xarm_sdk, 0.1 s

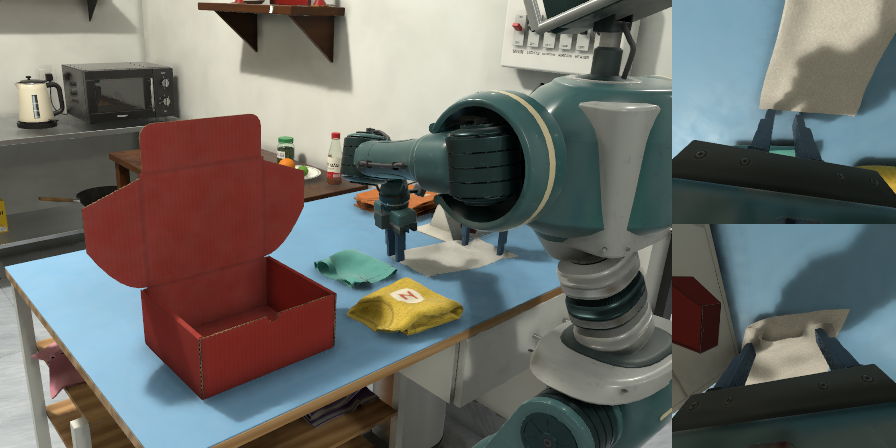R 446 -336 14, 0 0 -100, -98 -22 0, 84. L 514 -98 25, 1 -12 -99, -98 19 -3, 26. Base. Camera -428 869 570, 72 -60 -33, -63 -78 3
right.set_servo_cartesian([446.3, -336.2, 13.7, 179.9, -0.2, -77.6])
right.set_gripper_position(646)
left.set_servo_cartesian([513.9, -98.5, 25.4, -178.3, -6.5, -101.3])
left.set_gripper_position(202)
base.move(0.0, 0.0, 0.0)

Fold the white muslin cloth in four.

right.set_servo_cartesian([445.2, -337.8, 9.7, 179.9, -0.3, -77.5])
right.set_gripper_position(650)
left.set_servo_cartesian([514.2, -95.6, 37.4, -178.3, -6.0, -100.3])
base.move(-0.1, 0.0, 0.0)
